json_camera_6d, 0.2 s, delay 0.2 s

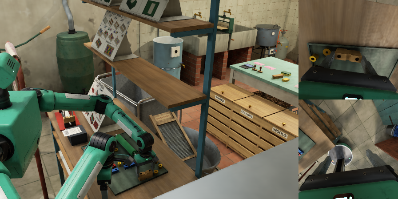R -160 338 1066, 0 90 44, 5 44 -90, 110. L -22 402 1564, 0 90 43, -89 19 -40, 79. Base. Camera 1957, 0 -90 -44
{"right": {"position": [-0.160, 0.338, 1.066], "rotation": [0.999, -0.020, 0.049, 0.053, 0.439, -0.897], "gripper": 0.110}, "left": {"position": [-0.022, 0.402, 1.564], "rotation": [0.447, 0.391, -0.805, -0.895, 0.191, -0.404], "gripper": 0.079}, "base": [0.000, 0.000, 0.000]}

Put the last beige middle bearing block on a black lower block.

{"right": {"position": [-0.160, 0.338, 1.066], "rotation": [0.999, -0.021, 0.049, 0.053, 0.438, -0.897], "gripper": 0.110}, "left": {"position": [-0.021, 0.395, 1.560], "rotation": [0.446, 0.393, -0.804, -0.895, 0.189, -0.404], "gripper": 0.069}, "base": [0.000, 0.000, 0.000]}
